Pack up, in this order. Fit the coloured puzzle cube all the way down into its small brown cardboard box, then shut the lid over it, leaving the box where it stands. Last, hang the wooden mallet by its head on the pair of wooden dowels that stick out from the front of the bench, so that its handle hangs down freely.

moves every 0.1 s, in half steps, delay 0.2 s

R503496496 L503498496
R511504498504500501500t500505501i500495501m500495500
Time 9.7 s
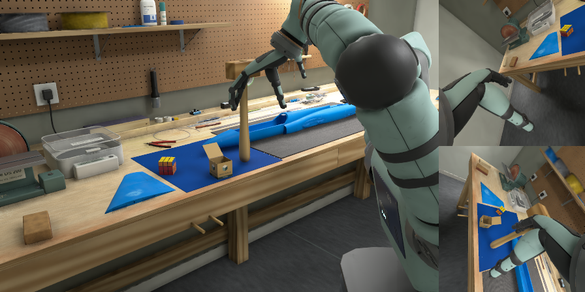C519 R552544555500600500401500514080t513490603i518589604m503590605e616559563 L518542447500600500599500486081t513510603i518411604m503410605e546516370

R523518498508498502500
R538542503513496509500t500504501i500495501m500495500e556544505
R549566511515492517500t500505500i500496500m500495500
R531584520513490529500t500505501i500497501m500499500
R497590526506488542500t500516501i500491501m500496500
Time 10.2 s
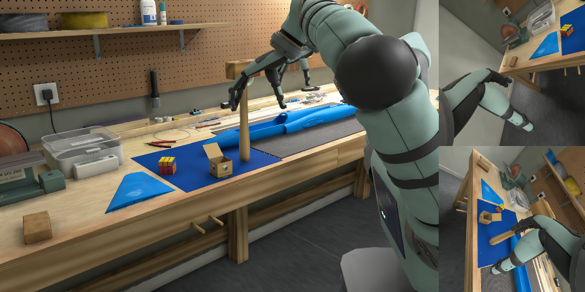C519 R559554557493599509401492510075t513495604i518583606m503584605e629569564 L518542446500600500599499486081t513510603i518411604m503410605e546516370

R457586522501486549500t500503500i500499500m500499500
R422578513498486551500t500511500i500493500m500495500e478646496 L498498498
R398564499497488546500t500493499i500504499m500499500e448628496
R389550487498490540500i500503499e434602493
R386542476502494533500e428578492
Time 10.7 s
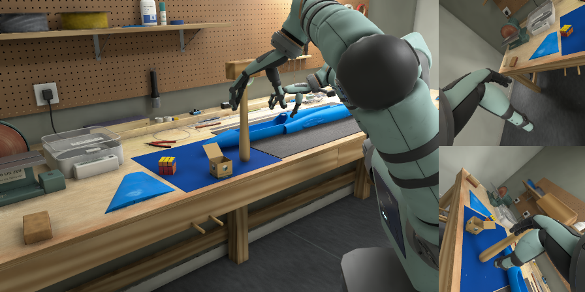C519 R543577561451587507413451499059t513506605i518576606m503579605e631606563 L518542447500600500599500486081t513510603i518411604m503410605e546516370

R386536468503496527500e424558493
R387530464504498521500e419542497
R383528461505502515500e411528497
R382526459506506509500e403514496
R384522457507508503500e396506492
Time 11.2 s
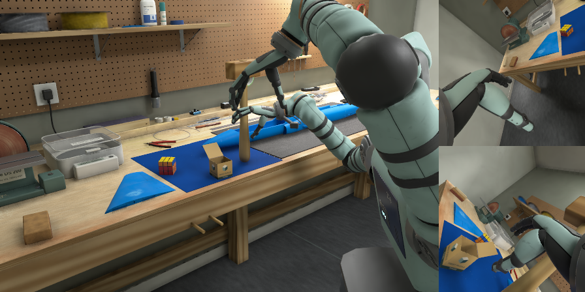C519 R509587553432572508427432494069t513498605i518580605m503580605e609621562 L518542447500600500599500486081t513510603i518411604m503410605e546516370

R384522457509508496500e386496488
R382522459511510488500e377484482
R380520469509512475500e370466475
R377522482505512462500e364448466
R391522503499512453500e375438460
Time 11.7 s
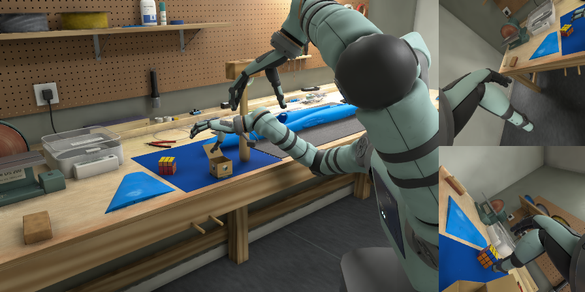C519 R476594541439577519421439493069t513498605i518580605m503580605e576618557 L518542447500600500599500486081t513510603i518411604m503410605e546516370

R414518524493512450500
R437512541487512453500
R458510551480512457500
R473510556479512463500
R483510554479510470500
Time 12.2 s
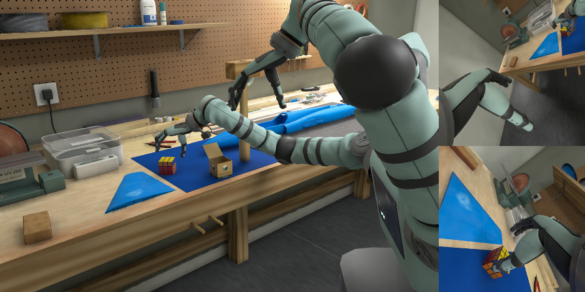C519 R453600546479597515403478503069t513498605i518580605m503580605e549600546 L518542446500600500599500486081t513510603i518411604m503410605e547516370

R491508547480510476500
R499504538485510481500
R503504525490506488500
R508502512495504495500
hold
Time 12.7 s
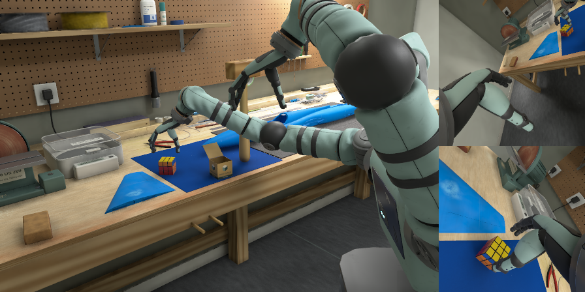C519 R450602556500600501401500511069t513498605i518580605m503580605e539586537 L518542446500600500599500486081t513510603i518411604m503410605e547516370

R506498501
hold
Rt500501500i500499500m500499500
R504504499t500505500i500494500m500495500
R504514499
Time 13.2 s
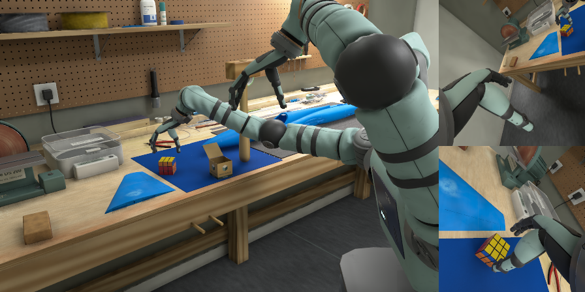C519 R450603557500600500401500512069t513498605i518580605m503580605e539585537 L518542447500600500599500486081t513510603i518411604m503410605e547516370

R504522499t500505500i500494500m500495500
R504526499t500504500i500494500m500495500
R504526499t500505500i500494500m500495500
R505522497i500494500m500495500
R505512497t500504500i500495500m500495500
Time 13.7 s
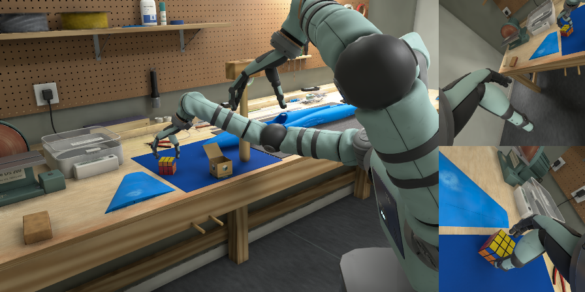C519 R450610557500600500401500512054t513505605i518571605m504573605e540590538 L518542447500600500599500486081t513510603i518411604m503410605e547516370

R503502496t500504500i500500501m500495500
Rt500504500i500501500m500495500
Rt500499500m500495500
Rt500504500i500496500m500499500
Rt500509499i500493499m500498499
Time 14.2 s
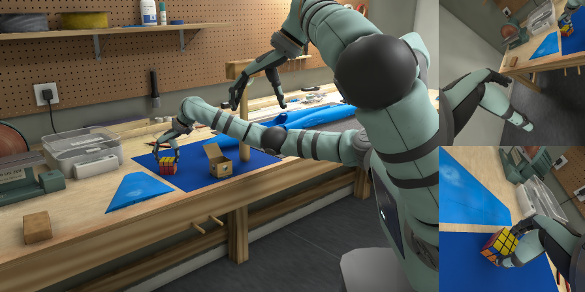C519 R450612557500600500401500512047t513508605i518569605m504567606e541591539 L518542447500600500599500486081t513510603i518411604m503410605e547516370

Rt501515498i500490499m500497499
Rm500496499
Rt501515498i500490499m500494499
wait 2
R507492495
R507492493
hold
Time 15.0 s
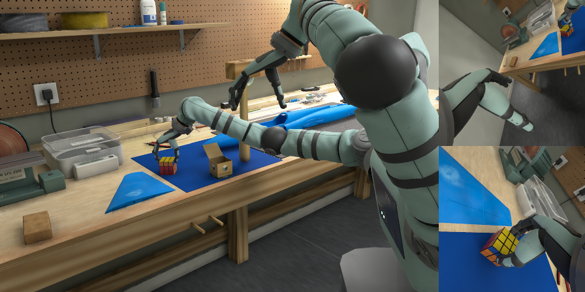C519 R450612557500600500401500512043t513510604i518566605m503567605e541592539 L518542447500600500599500486081t513510603i518411604m503410605e547516370

hold
hold
R503476496500506502500
R505452497500510502500
R505426497500516500500
R507408497500522500500
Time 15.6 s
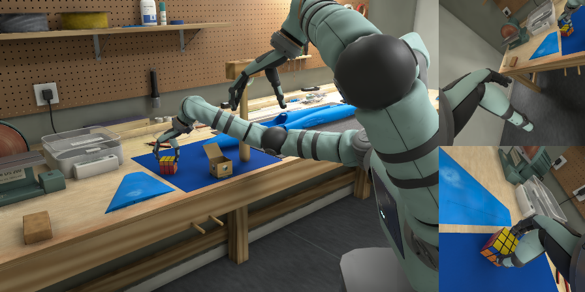C519 R451609557500600500401500515043t513510604i518566605m503567605e541590539 L518542447500600500599500486081t513510603i518411604m503410605e547516370

R513400494502526500500
R524404490502530500500
R550434485500534500500
R573468481500536500500
R587490482500536500500
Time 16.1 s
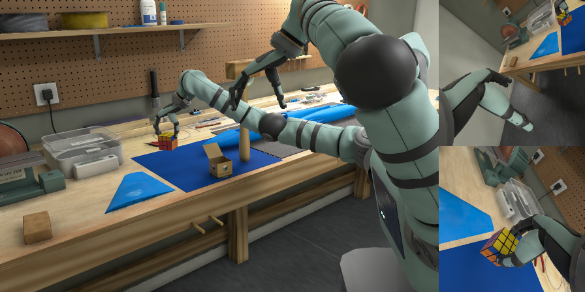C519 R454585556499600500408499538043t513510604i518566605m503567605e540580538 L518542446500600500599500486081t513510603i518411604m503410605e547516370

R591498481498536498500e537536540
R592498479498536498500e543514543
R590494477500536498500e561478555
R590496475500536498500e580438562
R588500478496536497500e585422553
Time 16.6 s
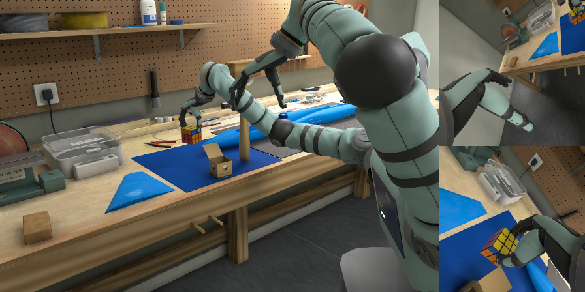C519 R478583551498600501426498568043t513510604i518566605m503567605e553585552 L518542447500600500599499486081t513510603i518411604m503410605e547515370

R572516485496532497500e567442533
R551528489496524497500e545468519
R528538493496514497500e528488512
R509542496
R503536496498502498500
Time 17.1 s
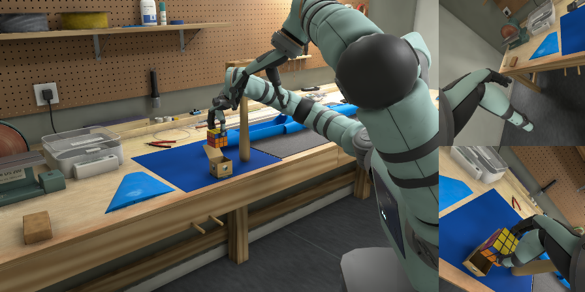C519 R496587547498600501448498586043t513510604i518566605m503567605e570572561 L518542446500600500599500486081t513510603i518411604m503410605e546516370

R503530496
R503514496500502500500
hold
hold
hold
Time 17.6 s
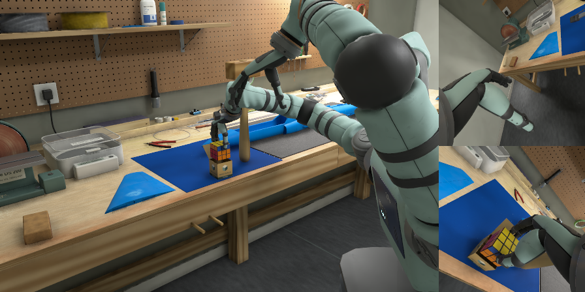C519 R496596547499600500451499587043t513510604i518566605m503567605e571574562 L518542447500600500599500486081t513510603i518411604m503410605e546515370

R500498498
R500502498
R502504500
R502506500
R502506498
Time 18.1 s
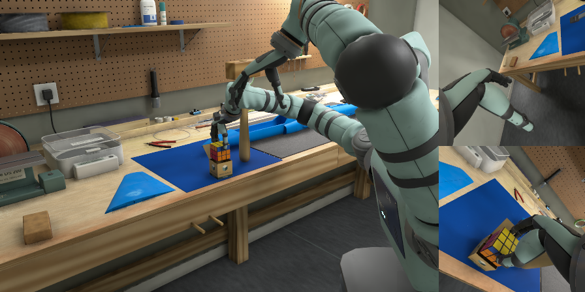C519 R496597547499600500450500587043t513510604i518566605m503567605e571575562 L518542447500600500599500486081t513510603i518411604m503410605e546515370

R503506496
R503506496
R500506498
R500506498
R503506496
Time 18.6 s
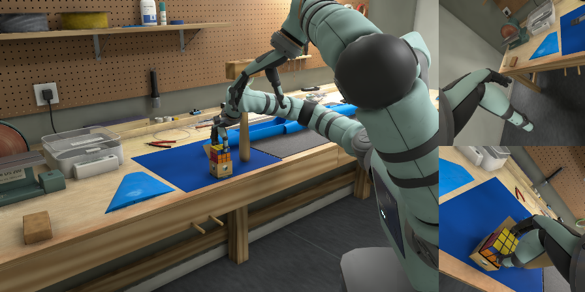C519 R496600547499600500450499587043t513510604i518566605m503567605e571576562 L518542447500600500599500486081t513510603i518411604m503410605e546515370

R503506496
R502504498
R502504498
R503506496
R503506496
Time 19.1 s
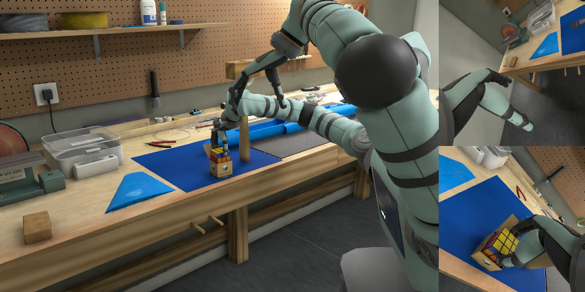C519 R496602547499600500450500587043t513510604i518566605m503567605e572577562 L518542447500600500599500486081t513510603i518411604m503410605e546515370

R502506498
hold
hold
Rt500514499i499491499
Rt500507500i499496500m500497500
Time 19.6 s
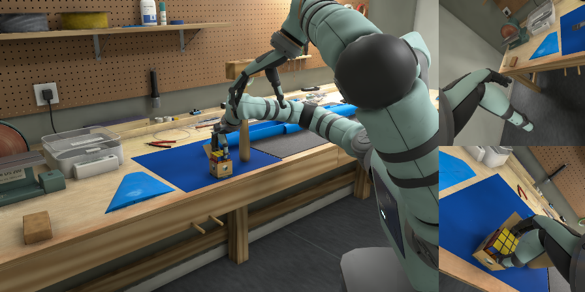C519 R496605547499600500450500587043t513510604i518566605m503567605e572578563 L518542447500600500599500486081t513510603i518411604m503410605e546515370

Rt500499500i501500500m500501500
Ri501501500
Rt500499500i500502500m500502500
Rt500498500i500502500m500502500
Rt500497500i500504500m500504500
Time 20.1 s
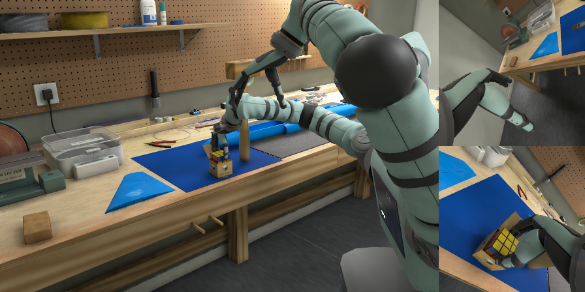C519 R496605547499600500450500587047t513508604i518568606m503568605e572578563 L518542447500600500599500486081t513510603i518411604m503410605e546515370

Rt500496500i500506500m500505500
Rt500497500
hold
hold
R501490496
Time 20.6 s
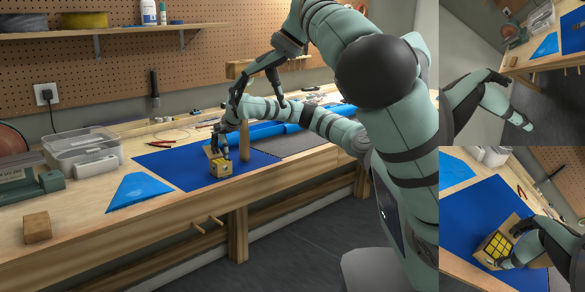C519 R496605547499600500450500587056t513504605i518574606m503573605e572578563 L518542447500600500599500486081t513510603i518411604m503410605e546515370

R501478496
R500462498
R500450502
R493452513
R482464529
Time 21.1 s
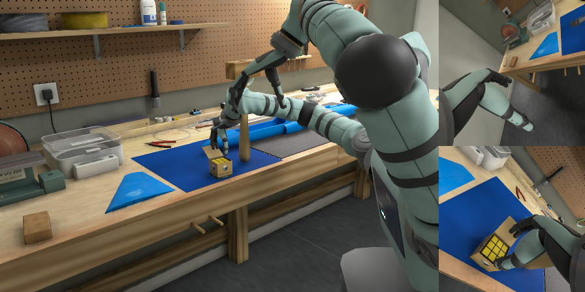C519 R496598548499600500450500587057t513504605i518574606m503574605e571575562 L518542447500600500599500486081t513510603i518411604m503410605e546515370

R472480539500500500500
R469494545
R477514534e483530495
R493538513
R503548496
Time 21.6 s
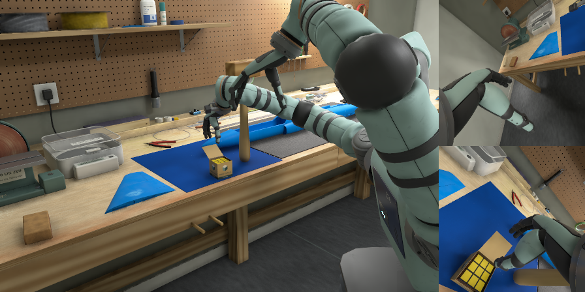C519 R489595558500600499450501587057t513504605i518574606m503574605e567578560 L518542447500600500599500486081t513510603i518411604m503410605e546515370

R508542491
R509522487
R509498485
R509482483
R510474480
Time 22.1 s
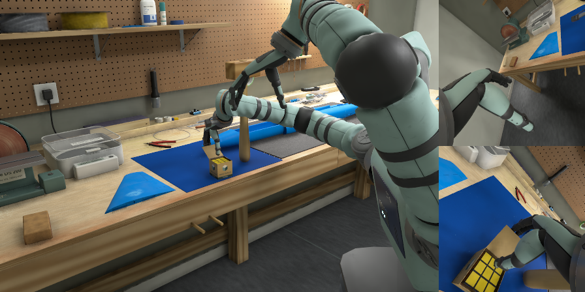C519 R490603556499600500450500587057t513504605i518574606m503574605e569581562 L518542447500600500599500486081t513510603i518411604m503410605e546515370

R513474476
R515476476
R520478471
R524478462
R527486456
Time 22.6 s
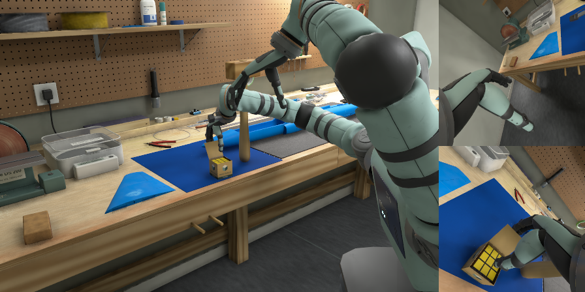C519 R493598550499600500450500587057t513504605i518574606m503574605e570577561 L518542447500600500599500486081t513510603i518411604m503410605e546515370

R527496454
R525506456
R522516459
R519524467
R515528474
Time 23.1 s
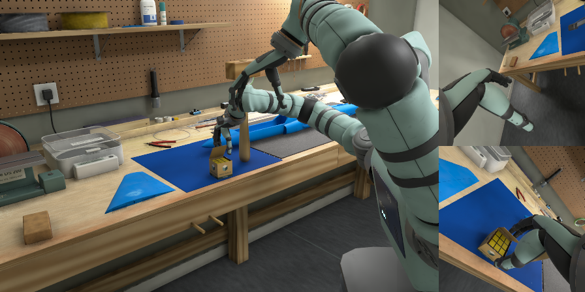C519 R500599539499600500450499587057t513504605i518574606m503574605e571573561 L518542446500600500599500486081t513510603i518411604m503410605e546515370

R512528482
R508524489e496520501
R503514494
hold
Rm500501500
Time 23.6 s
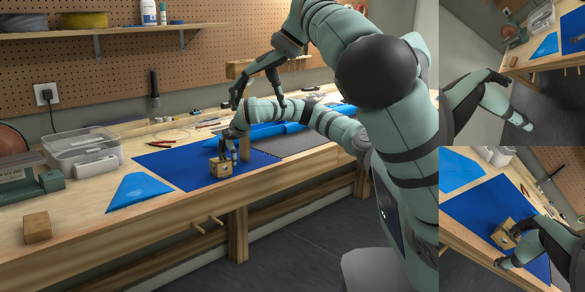C519 R502606535499600500451499587057t513504605i518574606m503573605e571576562 L518542447500600500599500486081t513510603i518411604m503410605e546516370

hold
Rm500502500
R500488498500496500500t500494500i500506500m500508500
R496472499500492502500t500491500i500509500m501513500
R491448502501486504500m500509500
R491422506503480507500m500503500
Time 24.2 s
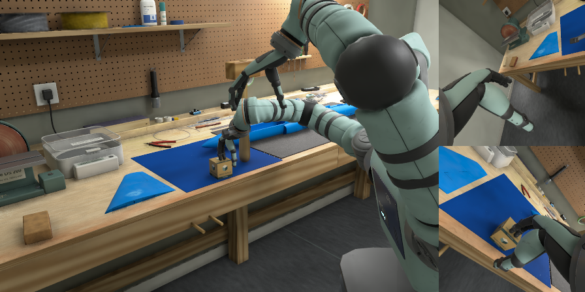C519 R501604535499600500448500585068t513499605i518579606m503581605e571575562 L518542447500600500599500486081t513510603i518411604m503410605e546516370

R490402508503478507500
R491388513500476508500e497484495
R492382519500476508500e493486495
R497382524500480508500e485480491
R503382527500484508500
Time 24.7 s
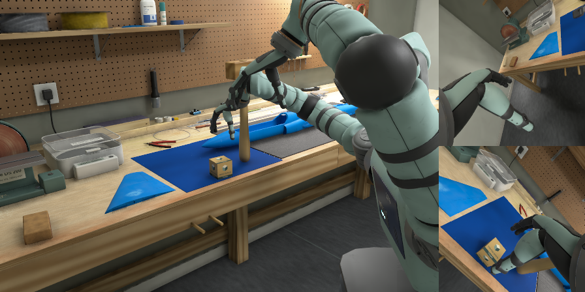C519 R498578539493600500431495572076t513495604i518583606m503584605e571570561 L518542446500600500599500486081t513510603i518411604m503410605e546515370

R506384530501488506500
R510384534499490504500e491454482
R515386540500494502500e500444480
R524392545500498500500e503434476
R529398552501502496500e506430471
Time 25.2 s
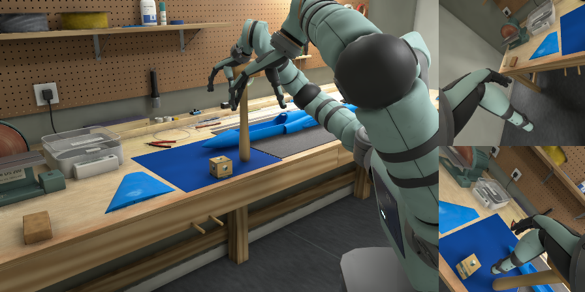C519 R499546549488599497424493564076t513495604i518583606m503584605e570557557 L518542447500600500599500486081t513510603i518411604m503410605e546515370

R535406560502510492500e507424463
R544418570505516487500e506426456
R549442571506520481500e502434456
R552466567505524476500e500446459
R544484555504522478500e494464466
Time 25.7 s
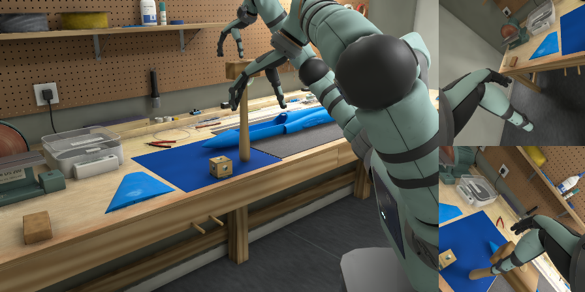C519 R510523567499600498429501571076t513495604i518583606m503584605e572537546 L518542446500600500599500486081t513510603i518411604m503410605e546516370

R532496537505516483500e492480478
R519502518504510489500
R507500503503506496500
hold
R503496496
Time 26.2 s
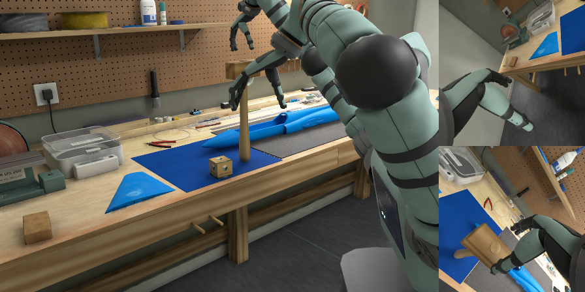C519 R517522577512599500440508579076t513495604i518583606m503584605e571531541 L518542447500600500599500486081t513510603i518411604m503410605e546516370

hold
hold
R503508494t500505500i499496500m500495500
R503522494
R505536495502498500500i500496500m500495500e533524539
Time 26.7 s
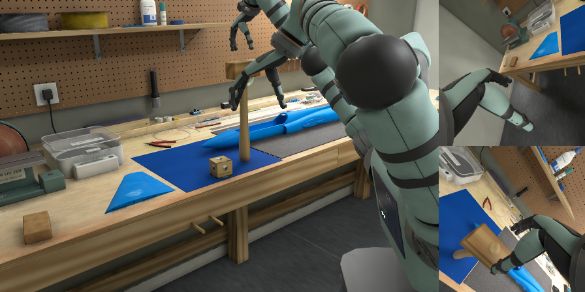C519 R517523577512599500440507580074t513496605i518583606m503583605e572532542 L518542446500600500599500486081t513510603i518411604m503410605e546516370

R505546495t500504500i500496500m500495500
R505544495t500505500i500496500m500495500
R503536494i500496500m500495500
R501520494t500504500i500496500m500495500
R503506496t500504500i500496500m500495500
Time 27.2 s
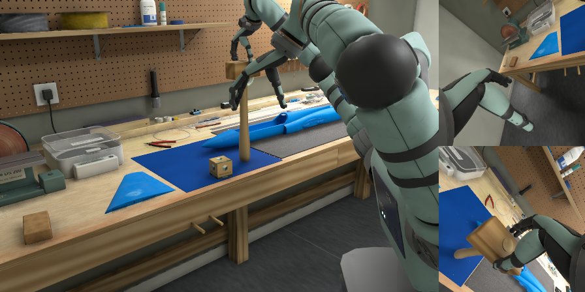C519 R517535576512599501439506579059t513503605i518576606m503575605e580539552 L518542447500600500599500486081t513510603i518411604m503410605e546516370

R503498496t500504500i500496500m500495500
Rt500504500i500496500m500495500
Rt500504500i500496500m500495500
Rt500499500i500496500m500501500
Ri500496500m500501500
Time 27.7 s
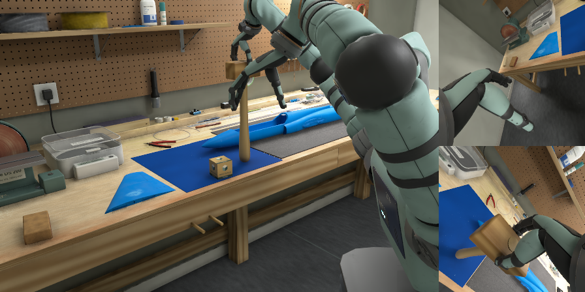C519 R517536576512599501439507579050t513507605i518570606m503569605e581540553 L518542447500600500599500486081t513510603i518411604m503410605e546516370

Rt500509499i500496499m500497499
Rt501525496i500487498m500491498
Rt503539490i499478495m500486497
Rt503539489i499476495m500486497
Rt503540487i499473493m501483496
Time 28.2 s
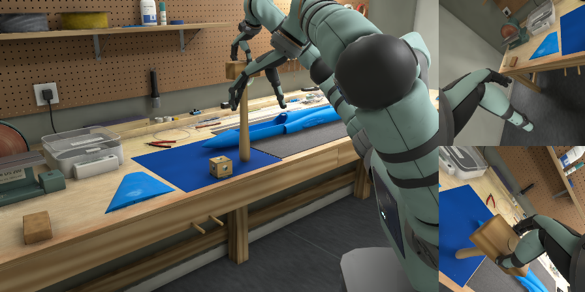C519 R517536576512599501439507579046t513509604i518568605m503569605e581540553 L518542447500600500599500486081t513510603i518411604m503410605e546516370

hold
R503486496
R503472496t503539487
R505454487500496500500
R508440469500488500500
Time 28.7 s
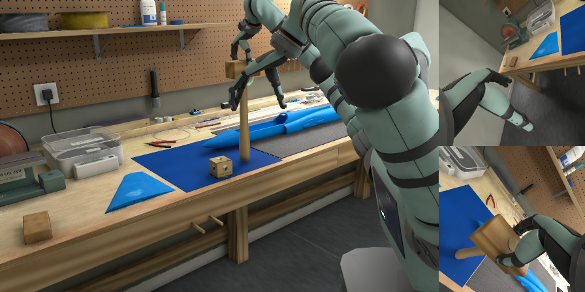C519 R517534577512599501439507579045t513510605i517568605m504568605e580539551 L518542447500600500599500486081t513510603i518411604m503410605e546516370

R512442439500474500500
R516458407502458500500
R519478390502448500500
R516490385500444500500
R509500388498442500500
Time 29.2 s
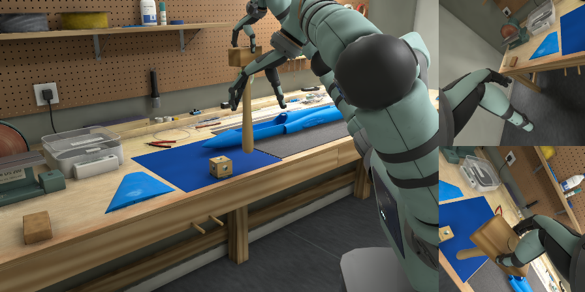C519 R520523558511599505418506558045t513510605i517568605m504568605e582533548 L518542446500600500599500486081t513510603i518411604m503410605e546516370

R505508391498440500500
R502516396498440500500
R499524400498442500500
R498532406498442500500
R495540411498442500500
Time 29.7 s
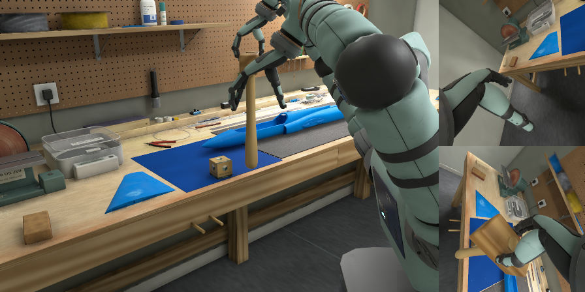C519 R520528530507599511400506506045t513510605i517568605m504568605e583536550 L518542447500600500599500486081t513510603i518411604m503410605e546516370

R490548417498440500500
R486554424498440500500
R485560430498442500500
R484566436498442500500
R481572441498440500500
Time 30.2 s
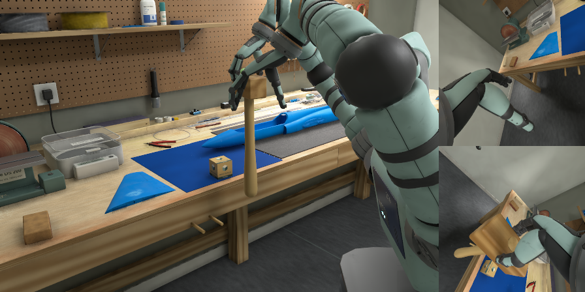C519 R516543509501599513413507452045t513510605i517568605m504568605e577543553 L518542447500600500599500486081t513510603i518411604m503410605e546516370

R480576447498440500500
R478582455498442500500
R477588463500442500500
R475592471500442500500
R474594475498442500500
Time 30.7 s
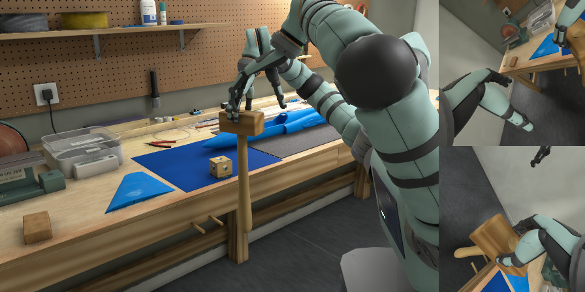C519 R510566496494599511452507413045t513510605i517568605m504568605e569555555 L518542447500600500599500486081t513510603i518411604m503410605e546516370

R473596481498442500500e458554496
R474598489500442500500
R474600495502442502500
R475602501500442502500
R474600507500444500500
